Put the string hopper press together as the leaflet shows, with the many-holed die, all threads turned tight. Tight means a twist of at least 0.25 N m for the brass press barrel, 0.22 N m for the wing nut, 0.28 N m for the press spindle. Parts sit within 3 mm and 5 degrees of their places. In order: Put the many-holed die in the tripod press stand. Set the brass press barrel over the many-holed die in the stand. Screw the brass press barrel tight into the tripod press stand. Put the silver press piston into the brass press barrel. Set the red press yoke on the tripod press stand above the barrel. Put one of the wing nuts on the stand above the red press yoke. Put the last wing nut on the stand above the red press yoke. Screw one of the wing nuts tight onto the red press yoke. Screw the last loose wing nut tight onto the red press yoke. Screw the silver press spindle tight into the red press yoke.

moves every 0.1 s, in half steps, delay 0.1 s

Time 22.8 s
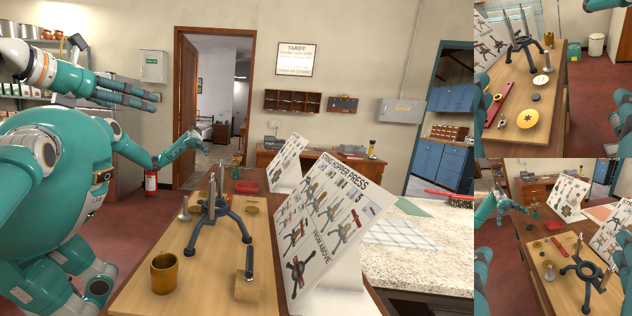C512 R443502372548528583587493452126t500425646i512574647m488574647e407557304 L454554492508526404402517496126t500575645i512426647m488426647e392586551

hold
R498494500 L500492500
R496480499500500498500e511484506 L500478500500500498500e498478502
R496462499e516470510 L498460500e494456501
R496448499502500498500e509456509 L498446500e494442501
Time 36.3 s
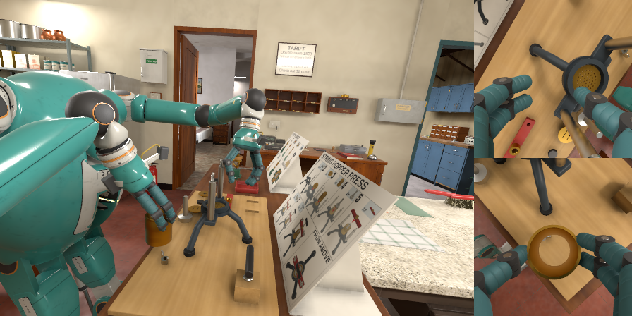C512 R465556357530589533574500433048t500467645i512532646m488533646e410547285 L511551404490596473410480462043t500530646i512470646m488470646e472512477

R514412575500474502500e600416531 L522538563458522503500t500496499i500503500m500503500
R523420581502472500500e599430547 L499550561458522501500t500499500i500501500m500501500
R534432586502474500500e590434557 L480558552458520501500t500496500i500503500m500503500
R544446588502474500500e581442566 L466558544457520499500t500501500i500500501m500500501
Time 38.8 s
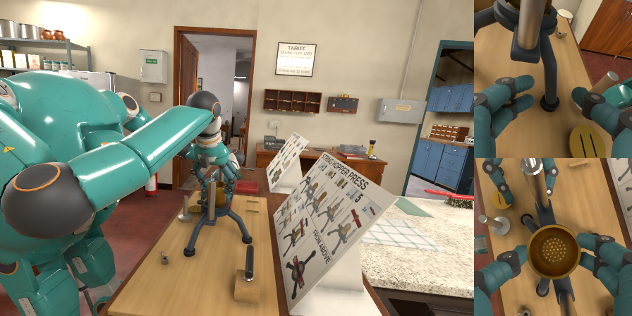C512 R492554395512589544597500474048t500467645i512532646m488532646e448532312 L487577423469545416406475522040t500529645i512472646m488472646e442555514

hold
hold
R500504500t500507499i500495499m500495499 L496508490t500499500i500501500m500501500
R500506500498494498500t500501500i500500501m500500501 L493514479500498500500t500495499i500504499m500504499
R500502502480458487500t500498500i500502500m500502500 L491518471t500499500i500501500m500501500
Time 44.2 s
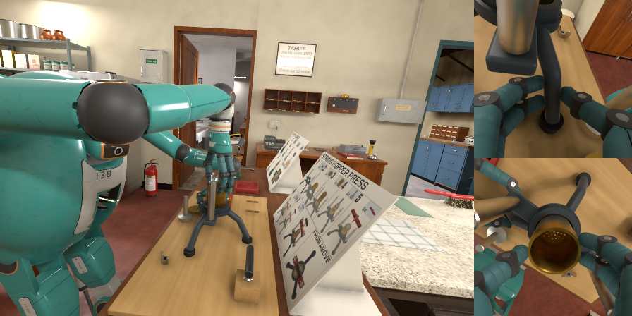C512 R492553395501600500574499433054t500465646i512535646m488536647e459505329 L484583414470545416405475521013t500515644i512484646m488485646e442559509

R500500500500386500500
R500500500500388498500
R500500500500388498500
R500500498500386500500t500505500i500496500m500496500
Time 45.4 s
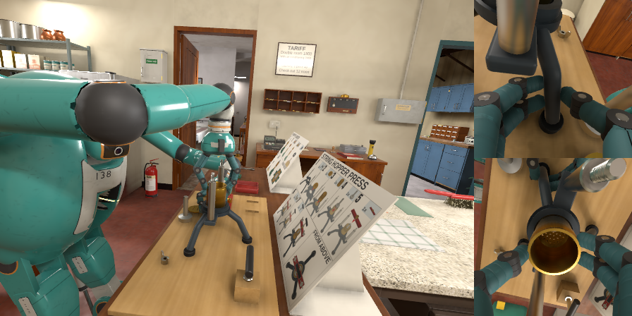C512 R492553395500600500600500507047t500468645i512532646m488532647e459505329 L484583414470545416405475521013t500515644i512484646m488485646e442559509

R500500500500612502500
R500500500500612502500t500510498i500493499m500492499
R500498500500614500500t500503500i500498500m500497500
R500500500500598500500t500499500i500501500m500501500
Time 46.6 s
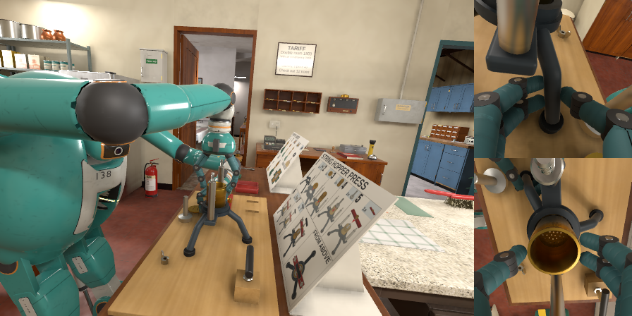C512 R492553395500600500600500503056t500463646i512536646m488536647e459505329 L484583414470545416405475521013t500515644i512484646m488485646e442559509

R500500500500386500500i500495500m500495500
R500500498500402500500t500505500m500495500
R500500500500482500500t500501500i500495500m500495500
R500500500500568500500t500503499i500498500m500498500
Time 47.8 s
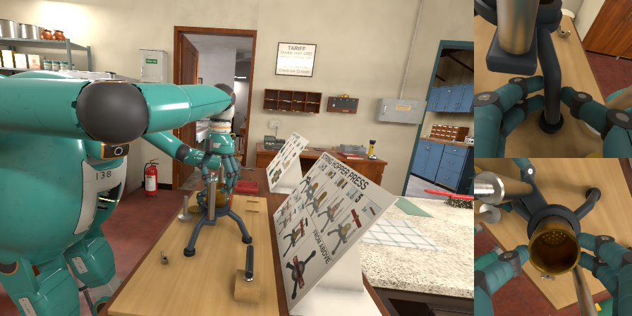C512 R493554395500600500578500437047t500468646i512532646m488532647e459504329 L484583414469545416405475521013t500515644i512484646m488485646e442559509

R500500500500566502500t500498500i500502500m500502500e502508500
R500500500500524502500t500497500i500504500m500503500
R498500500500504500500t500497500m500504500
Rm500503500
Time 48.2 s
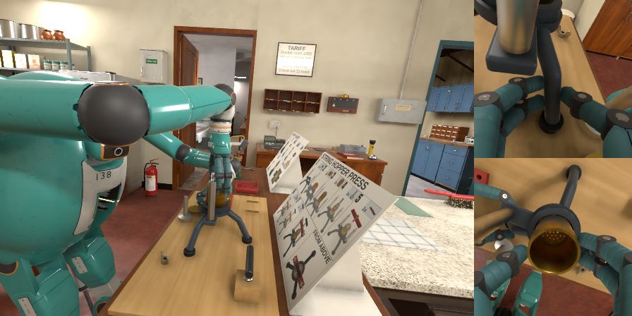C512 R493554395500600500537500407053t500465646i512535647m488534647e459505329 L484583414469545416405475521013t500515644i512484646m488485646e442559509

hold
R500500500500492500500
R500502500500452500500
R500502500500410500500
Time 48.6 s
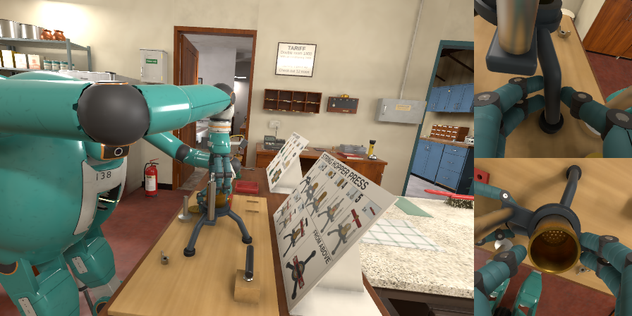C512 R493553395500600500544500410056t500463646i512536647m488537647e459505329 L484583414470545416405475521013t500515644i512484646m488485646e442559509

R500500500500390500500
R500500500500386498500
R500500500500388498500
R500500498500388498500
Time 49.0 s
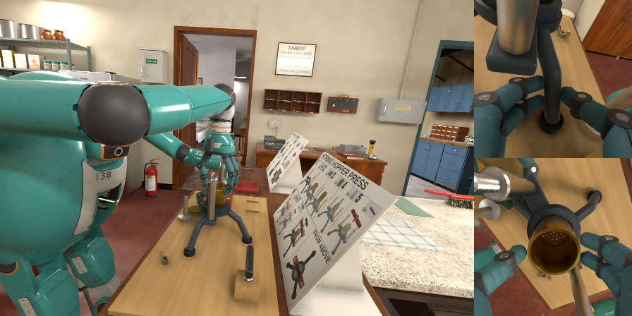C512 R493554395500600500596500471056t500463646i512536647m488537647e459505329 L484583414469545416405475521013t500515644i512484646m488485646e442559509

R500500498500386500500
R500500500500386500500t500505500i500496500m500496500
R500500500500388498500i500495500m500495500
R500500500500404498500t500506500i500495500m500495500
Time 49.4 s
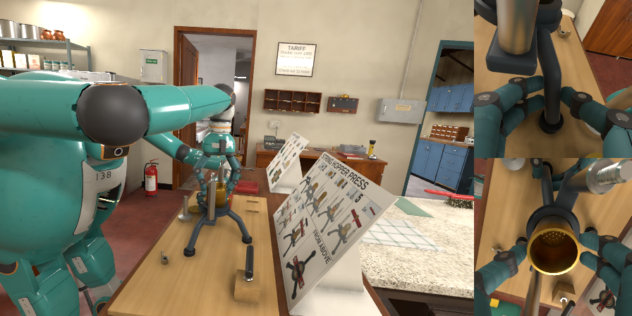C512 R493554395500600500585500553053t500465646i512535647m488535647e459505329 L484583414469545416405475521013t500515644i512484646m488485646e442559509

R500500500500482500500t500501500i500495500m500494500
R500500500500566502500t500502500i500499500m500499500
R500500500500606502500t500507498i500497499m500496499
R500500500500612500500t500512497i500493498m500493498
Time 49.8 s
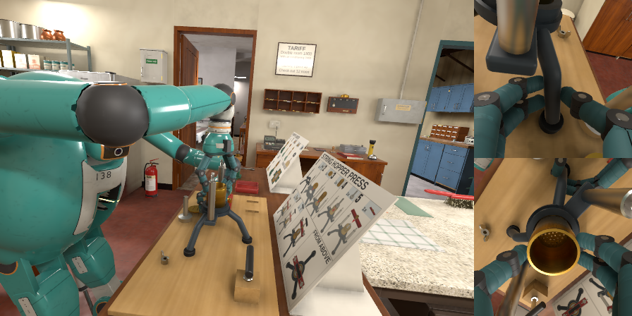C512 R493554395500600501582500557050t500466646i512532647m488532647e459505329 L484583414469545416405475521013t500515644i512484646m488485646e442559509

R500500500500612500500t500515496i500490498m500490498
R500498502500614502500m500490498
R500498502500614502500i500490498m500490498
R500498500500614502500t500510498i500492499m500492499
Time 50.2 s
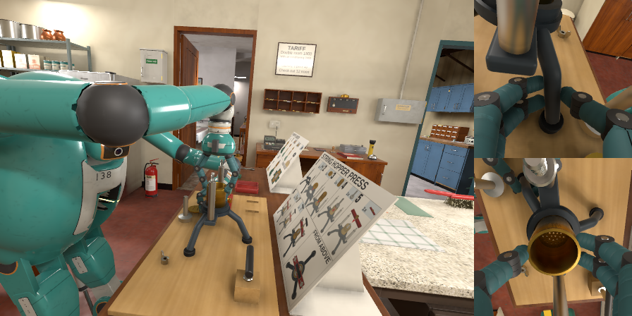C512 R493554395500600500594500465047t500468645i512531646m488532647e459505329 L484583414469545416405475521013t500515644i512484646m488485646e442559509

R500498500502614502500t500504500i500497500m500497500
R500498500500598500500t500499500i500501500m500501500
R498500500500518500500t500498500i500502500m500502500
R498500500500432500500t500497500i500504500m500504500
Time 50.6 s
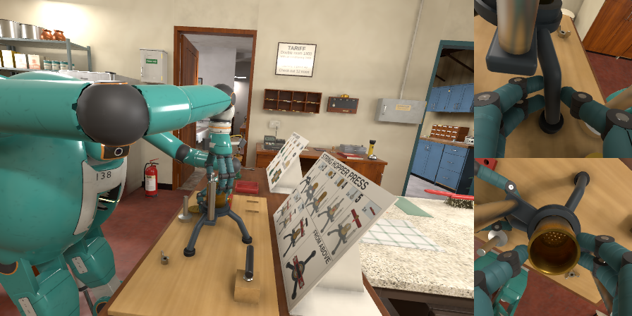C512 R493554395500600500548500412050t500466646i512533647m488533647e459505329 L484583414469545416405475521013t500515644i512484646m488485646e442559509

R500500500500394500500t500497500
R500500500500388498500i500503500m500503500
R500500500500388498500i500501500m500501500
R500500498500386498500
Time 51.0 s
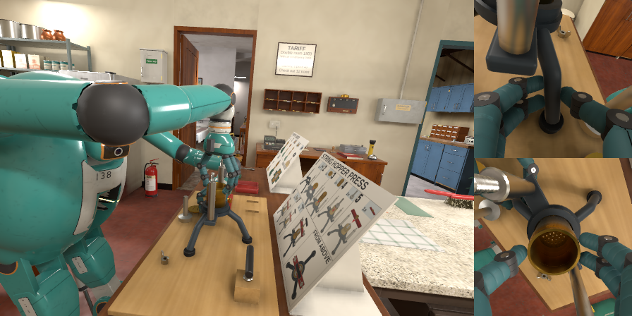C512 R493554396500600500592500461055t500463646i512536647m488536647e459505329 L484583414469545416405475521013t500515644i512484646m488485646e442559509

R500500498500386500500
R500500498500388500500t500505500i500496500m500496500
R500500500500388498500i500495500m500495500
R500500500500402498500t500505500i500495500m500495500
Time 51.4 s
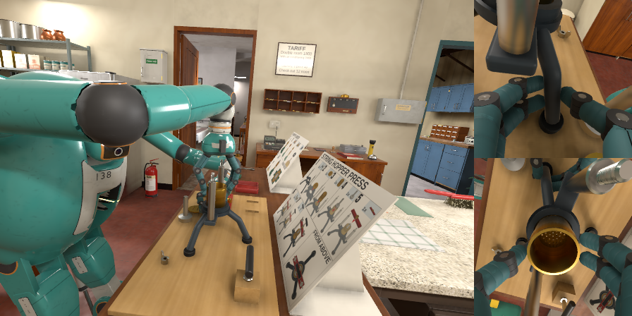C512 R493554395500600501585500553053t500465646i512535647m488535647e459505328 L484583414469545416405475521013t500515644i512484646m488485646e442559509

R500500500500482500500t500501500i500495500m500495500
R500500500500568500500t500503499i500499500m500498500
R500500500500606500500t500508498i500495499m500495499
R500500500500612502500t500514497i500492498m500492498
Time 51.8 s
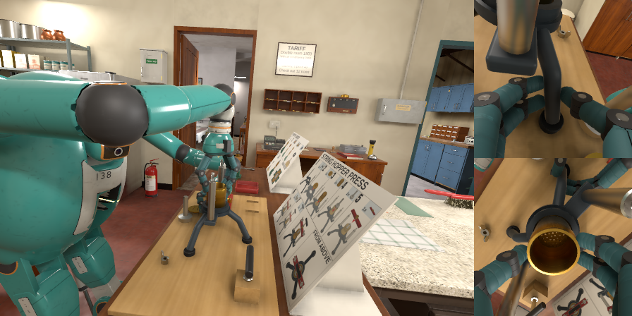C512 R493554395500600501588499548050t500466646i512532647m488532647e459505328 L484583414469545416405475521013t500515644i512484646m488485646e442559509

R500500500500612502500t500514497i500491498m500490498
R500500502500614502500t500514497i500490498m500490498
R500500502500614502500
R500500500500614502500t500511498i500493499m500492499
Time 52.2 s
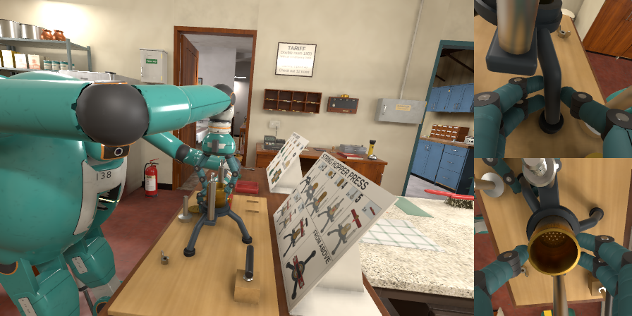C512 R493554395500600500597500476047t500467646i512531646m488532647e459505329 L484583414469545416405475521013t500515644i512484646m488485646e442559509

R500500500500612502500t500504500i500498500m500497500
R500500502500598502500t500499500i500501500m500501500
R498500500500518500500t500498500i500502500m500502500
R498500500500432498500t500497500i500503500m500503500
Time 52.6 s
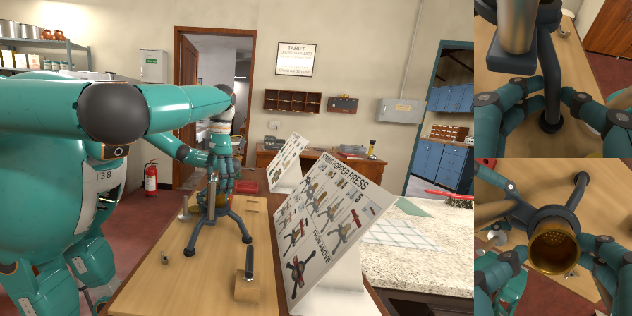C512 R493554396500600500548500412050t500466646i512533647m488533647e459505329 L484583414470545416405475521013t500515644i512484646m488485646e442559509

R500500500500394498500t500497500i500503500m500503500
R500500500500388500500m500503500
R500500500500388500500m500502500
R500500498500388498500
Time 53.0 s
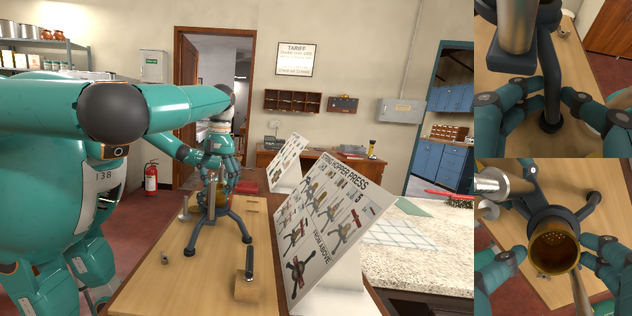C512 R493554395500600500596500471056t500463646i512536646m488536647e459505329 L484583414470545416405475521013t500515644i512484646m488485646e442559509

R500500498500386498500
R500500498500386498500t500505500i500496500m500496500
R500500500500388498500i500495500m500495500
R500498500500402500500t500506500m500495500
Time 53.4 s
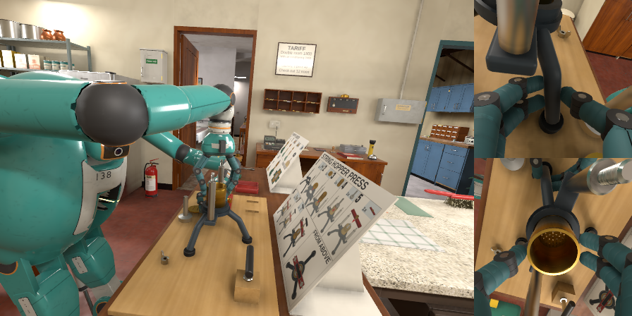C512 R493554395500600501585499553053t500465646i512535647m488535647e459505328 L484583414469545416405475521013t500515644i512484646m488485646e442559509

R500498500500482500500t500501500i500495500m500495500
R500500500500568500500t500504499i500498500m500498500
R500500500500606502500t500509498i500495499m500494499
R500500500500612502500t500514496i500492498m500491498
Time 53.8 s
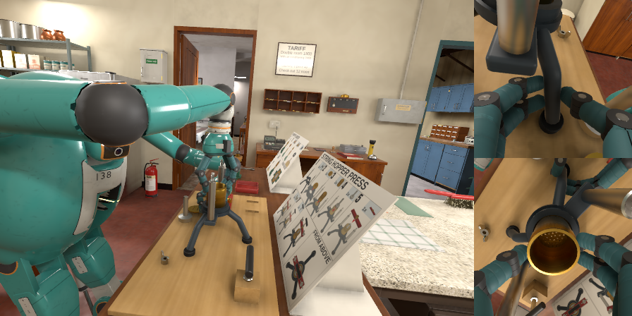C512 R493554395500600501588499548050t500466646i512532647m488533647e459505328 L484583414469545416405475521013t500515644i512484646m488485646e442559509

R500500500500612502500t500514496i500491498m500490497
R500500500500614502500t500514497i500490498m500489498
R500500500500614502500t500514497
R500498502500614502500t500510498i500493499m500492499
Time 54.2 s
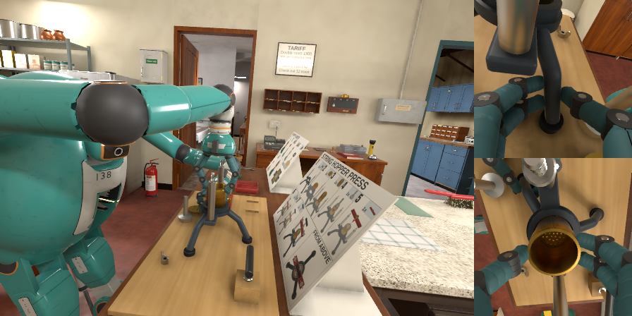C512 R493554395500600501594500465048t500467645i512532646m488532646e459505329 L484583414469545416405475521013t500515644i512484646m488485646e442559509

R500498500500614502500t500504500i500498500m500497500
R500500500500598502500t500499500i500501500m500501500
R500500500500518500500t500498500i500502500m500502500
R498500500500432500500t500497500i500504500m500504500
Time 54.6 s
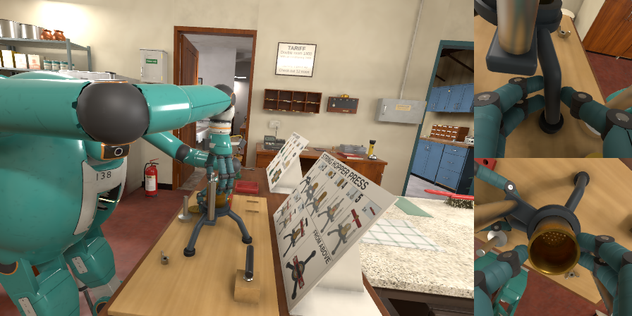C512 R493554395500600500548500412050t500466646i512533647m488533647e459505329 L484583414469545416405475521013t500515644i512484646m488485646e442559509

R498500500500394500500
R500500500500388498500t500498500m500502500
R500500500500386498500
R500500498500386498500i500501500
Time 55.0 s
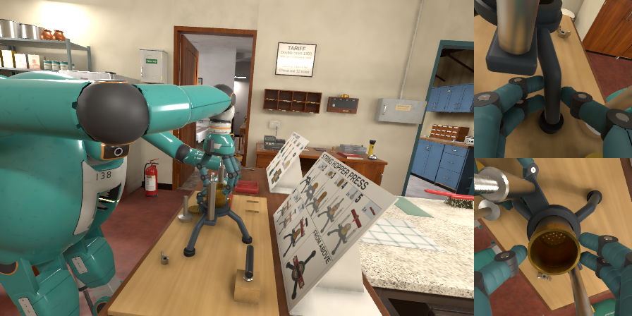C512 R493554396500600500592500461055t500463646i512535647m488536647e459505329 L484583414470545416405475521013t500515644i512484646m488485646e442559509

R500500498500388500500
R500500498500388500500t500505500i500496500m500496500
R500500500500388498500i500495500m500495500
R500500500500394498500t500505500m500495500
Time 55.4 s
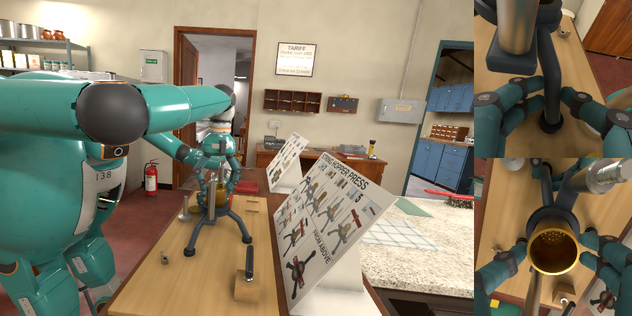C512 R493554395500600501590500544055t500463646i512536647m488536647e459505328 L484583414469545416405475521013t500515644i512484646m488485646e442559509

R500498500500434498500t500500499i500495500m500495500
R500500500500478500500t500502499i500499500m500499500
R500500500500496500500t500507498i500496499m500496499
Rt500513498i500493499m500493499
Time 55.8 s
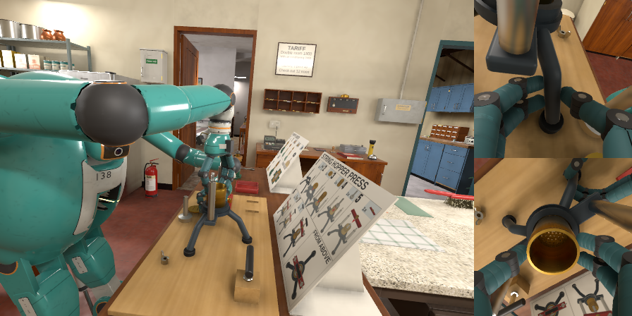C512 R493554395500600501557499582050t500465645i512532647m488532647e459505328 L484583414469545416405475521013t500515644i512484646m488485646e442559509

R500500500500508500500t500515497i500491498m500490498
R500500500500548500500i500491498
R500500502500590502500i500490498m500489498
R500500502500610502500
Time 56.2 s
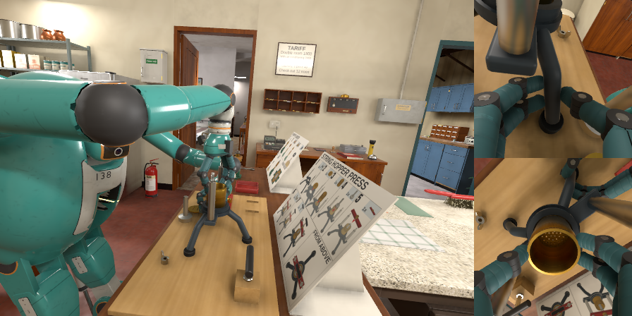C512 R493554395500600501569499572047t500467645i512531646m488532647e459505328 L484583414470545416405475521013t500515644i512484646m488485646e442559509

R500500502500612502500
R500500502500612502500
R500498502500614502500
R500498502500614502500
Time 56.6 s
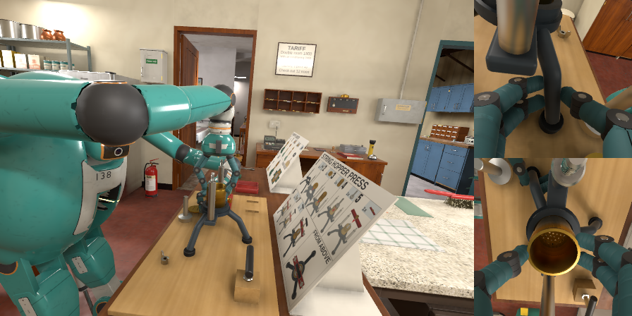C512 R493554395500600500599500486047t500467645i512531646m488532647e459505329 L484583414470545416405475521013t500515644i512484646m488485646e442559509

R500500502500614502500t500510498i500493499m500492499e500506502
R500500502500614502500t500503500i500498500m500497500
R500500502500598502500t500499500i500501500m500501500
R500500502500518500500t500498500i500502500m500502500
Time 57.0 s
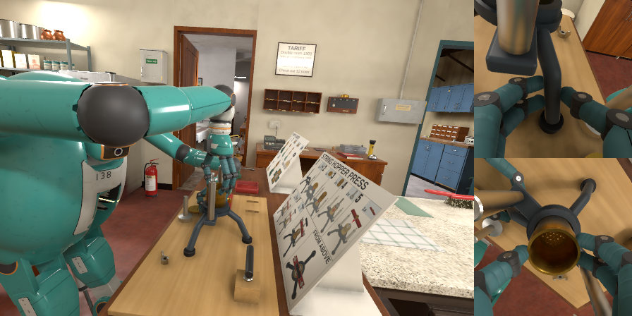C512 R493554395500600500555500417049t500466646i512532647m488532647e459505329 L484583414470545416405475521013t500515644i512484646m488485646e442559509

R498500500500432498500t500497500i500503500m500503500
R498500500500394498500t500497500i500503500m500503500
R500500498500388500500
R500500498500386500500
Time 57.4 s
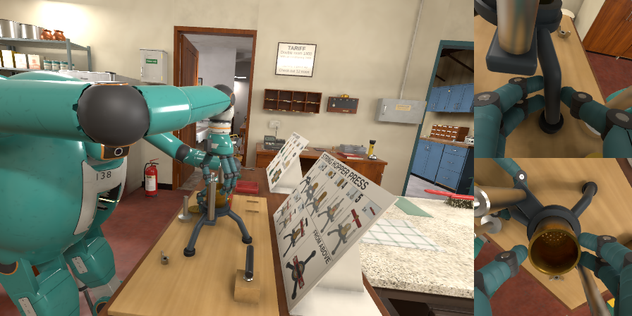C512 R493554396501600500587500451055t500463646i512535647m488536647e459505329 L484583414470545416405475521013t500515644i512484646m488485646e442559509

R500500498500386498500i500501500
R500500498500386498500i500501500
R500500498500388498500t500504500i500496500m500495500
R500500500498388498500t500505500i500495500
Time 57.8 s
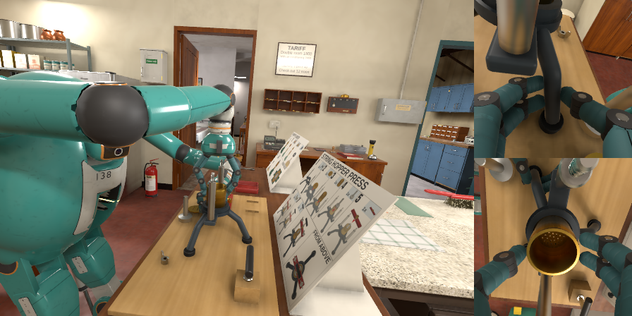C512 R493554395500600501594500534056t500463646i512536647m488536647e459506328 L484583414470545416405475521013t500515644i512484646m488485646e442559509

R500500500498402498500t500505500m500495500
R500500500500482500500t500501500i500495500m500494500
R500500500500568502500i500499500m500499500
R500500500500606502500t500506499i500497500m500495499
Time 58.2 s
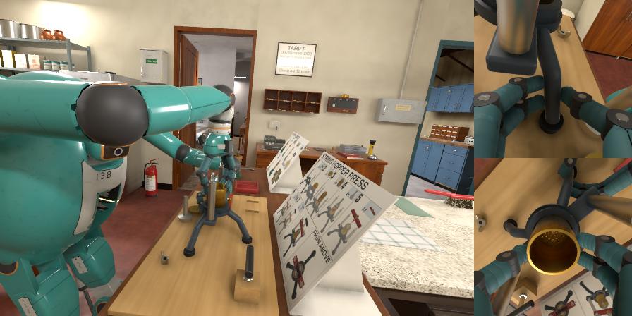C512 R493554395500600500576500565050t500465646i512532647m488532647e459505329 L484583414470545416405475521013t500515644i512484646m488485646e442559509

R500500500500612502500t500512498i500493499m500492498
R500500500500612502500t500515496i500491498m500489497
R500500502500614500500i500491498
R500500502500614500500t500514497i500490498m500489498
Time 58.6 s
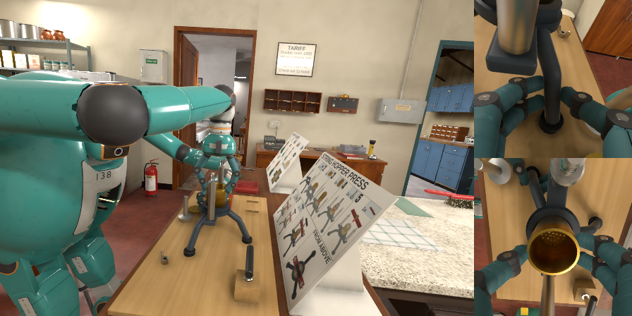C512 R493554395500600500600500497047t500467646i512531647m488531647e459505329 L484583414470545416405475521013t500515644i512484646m488485646e442559509

R500498502502614502500t500511498i500492499m500492499
R500498502502612502500t500504500i500497500m500497500
R500500502500596502500t500499500i500501500m500501500
R500500502500518500500t500498500i500502500m500502500
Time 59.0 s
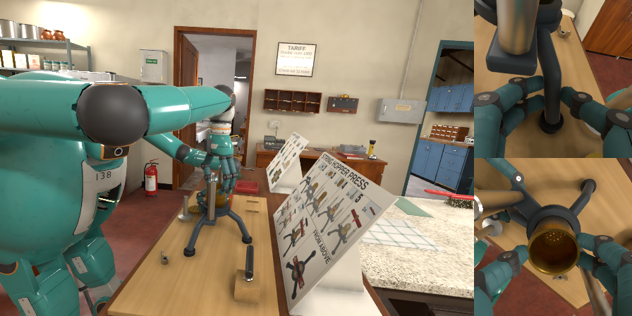C512 R493554395500600500556500417048t500466646i512531647m488532647e459505329 L484583414469545416405475521013t500515644i512484646m488485646e442559509

R498500500500434500500t500497500i500503500m500503500
R498500500500396498500t500496500i500503500m500503500
R500500500500388498500i500503500
R500500498500386498500t500499500i500502500
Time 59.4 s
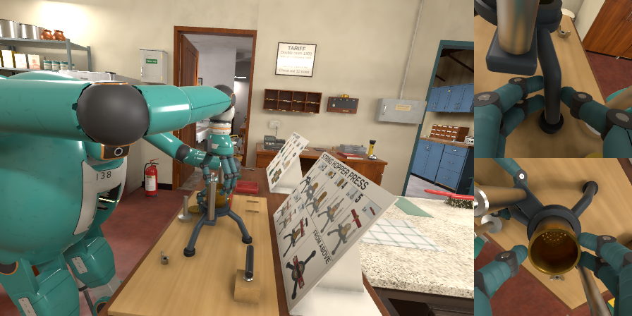C512 R493554396500600500587500451055t500463646i512535647m488535647e459505329 L484583414470545416405475521013t500515644i512484646m488485646e442559509

R500500498500386500500
R500500498500386498500
R500500500500388498500t500504500i500496500m500495500
R500500500498388498500t500505500i500495500
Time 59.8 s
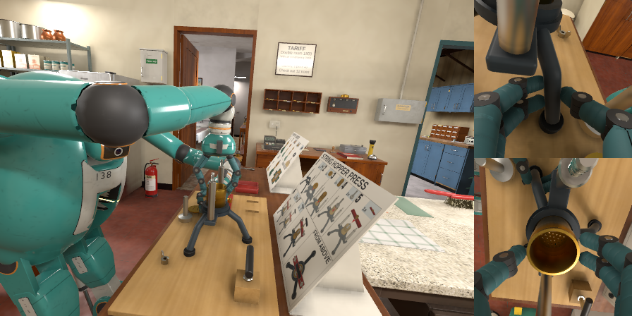C512 R493554395500600501594499534056t500462646i512536647m488536647e459505328 L484583414469545416405475521013t500515644i512484646m488485646e442559509

R500500500498402498500t500505500i500495500m500495500
R500500500500482500500t500501500i500495500m500494500
R500500500500568502500i500498500m500499500
R500500500500606502500t500506499i500497499m500496499
